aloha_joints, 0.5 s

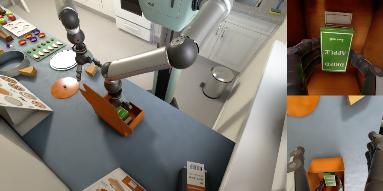R joints 102 43 -121 111 -67 1 -22, 479 -236 1012, -1 -1 -100, -100 4 1, 126, tips 0 -76 145, 23 73 147, 0 74 146, -23 74 146. L joints 85 8 -116 77 -63 1 -22, 536 31 914, -1 0 -100, 100 -5 -1, 52, tips 0 35 145, 23 -35 146, 0 -34 146, -23 -34 146. Torso joints 881. Base. Camera 818 382 1672, -48 -32 -81, -59 81 3
[1.490, 0.137, -2.027, 1.345, -1.098, 0.024, -0.388, 0.41, 0.000, 0.035, 0.145, 0.023, -0.035, 0.146, 0.000, -0.034, 0.146, -0.023, -0.034, 0.146, 1.783, 0.748, -2.104, 1.933, -1.163, 0.015, -0.388, 1.00, 0.000, -0.076, 0.145, 0.023, 0.073, 0.147, 0.000, 0.074, 0.146, -0.023, 0.074, 0.146, 0.881, 0.000, 0.000, 0.000]

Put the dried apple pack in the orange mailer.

[1.490, 0.138, -2.027, 1.345, -1.097, 0.024, -0.389, 0.57, 0.000, 0.047, 0.145, 0.023, -0.045, 0.146, 0.000, -0.044, 0.146, -0.023, -0.044, 0.146, 1.783, 0.748, -2.104, 1.933, -1.163, 0.014, -0.388, 1.00, 0.000, -0.075, 0.145, 0.023, 0.074, 0.147, 0.000, 0.074, 0.147, -0.023, 0.074, 0.147, 0.881, 0.000, 0.000, 0.000]
